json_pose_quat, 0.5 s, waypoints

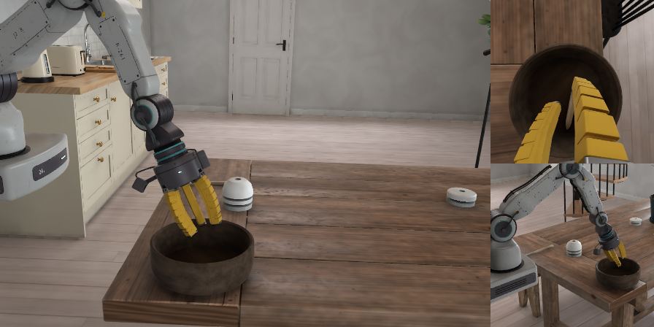R 559 -152 106, 42 -13 -90, 21 -95 23, 37. Camera 662 -982 490, -3 96 -29, 100 4 3
{"arm": {"position": [0.559, -0.152, 0.106], "rotation": [0.094, 0.966, 0.129, 0.205], "gripper": 0.037}}

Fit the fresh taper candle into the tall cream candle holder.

{"arm": {"position": [0.540, -0.001, 0.123], "rotation": [0.058, 0.911, 0.386, 0.136], "gripper": 0.036}}
